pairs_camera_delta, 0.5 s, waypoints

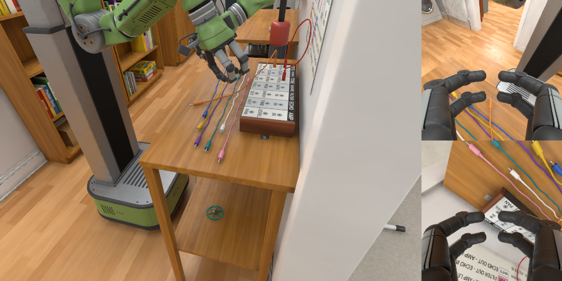R 60 -155 610, 47 74 48, -35 -34 87, 18, tips 19 -17 130, 18 17 131, -18 17 130, -18 -17 131. L -49 -269 739, -77 62 12, -34 -57 75, 16, tips 18 16 131, 18 -16 131, -18 -16 130, -18 16 131. Base. Camera 1183, -4 -79 -61

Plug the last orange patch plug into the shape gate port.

R: position x=+4 y=+75 z=+58 grip=-1 thumb thumb_x=+0 thumb_y=-1 thumb_z=+0 index index_x=+0 index_y=+0 index_z=+0 middle middle_x=+0 middle_y=+0 middle_z=+0 ring ring_x=+0 ring_y=-1 ring_z=+0 | L: position x=+4 y=+89 z=+70 rotation rx=+0.0 ry=-0.1 rz=+0.0 grip=+1 thumb thumb_x=+0 thumb_y=+0 thumb_z=+0 index index_x=+0 index_y=+0 index_z=+0 middle middle_x=+0 middle_y=-1 middle_z=+0 ring ring_x=+0 ring_y=+0 ring_z=+0 | base forward=+0 left=+0 turn_left=+0.0
